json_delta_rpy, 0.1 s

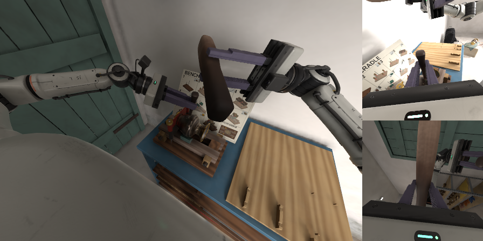R 393 125 470, -56 81 18, -12 13 -98, 41. L 460 185 292, 43 -81 -40, -88 -47 -2, 18. Base. Head 31 47. Camera 138 41 581, 58 35 -74, 52 -86 0

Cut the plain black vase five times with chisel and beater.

{"right": {"position": {"x": -2.4, "y": 8.5, "z": -63.8}, "grip": 0.25}, "left": {"grip": 0.00}}
